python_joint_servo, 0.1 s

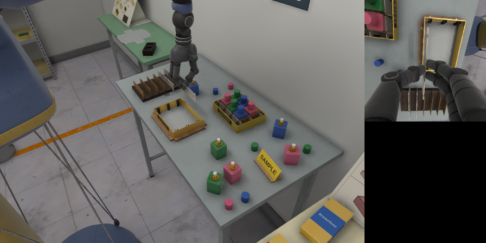R joints 97 21 -125 105 -56 2 7, 679 -57 148, -6 3 -100, -96 27 7, 0, tips 0 -10 176, 15 9 178, -15 9 178. Torso joints 887. Base. Camera 39 -762 748, 50 58 -65, 71 -70 -8
arm.servo_j([1.700, 0.375, -2.181, 1.832, -0.981, 0.037, 0.118])
arm.gripper.move(0.000)
arm.move_thumb(0.000, -0.010, 0.176)
arm.move_index(0.015, 0.009, 0.178)
arm.move_middle(-0.015, 0.009, 0.178)
torso.move(0.887)
base.move(0.000, 0.000, 0.000)

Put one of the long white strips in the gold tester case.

arm.servo_j([1.659, 0.429, -2.177, 1.866, -0.991, -0.014, 0.093])
arm.move_thumb(0.000, 0.007, 0.167)
arm.move_index(0.015, -0.004, 0.172)
arm.move_middle(-0.015, -0.004, 0.172)
torso.move(0.890)
